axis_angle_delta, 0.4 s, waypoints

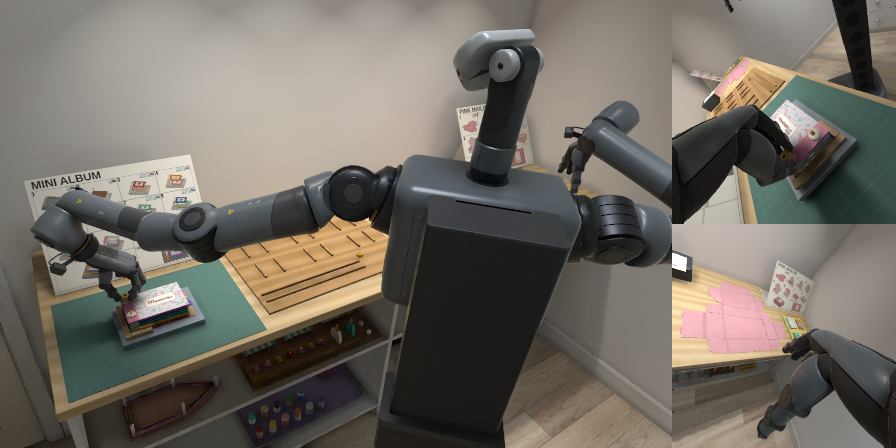R 538 -282 338, 0 0 -100, 100 0 0, 96, tips 17 -13 122, 29 106 123, 6 107 125, -18 107 121. L 47 737 85, 2 1 -100, -54 84 0, 12, tips 18 -31 123, 25 -59 125, 6 -60 124, -14 -43 57. Base. Camera -699 115 847, 84 15 -52, 21 -97 7

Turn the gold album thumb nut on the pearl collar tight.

right position: 0.0 0.0 0.0; rotation: -0.63 0.77 -0.04 0.1
left position: 0.0 0.0 0.0; rotation: -0.16 0.08 -0.98 2.3; gripper: 0.0; thumb: 0.0 -0.9 -0.3; index: 0.0 0.5 -0.2; middle: 0.0 0.4 -0.1; ring: 0.0 0.1 0.1
base: 0.0 0.0 0.0
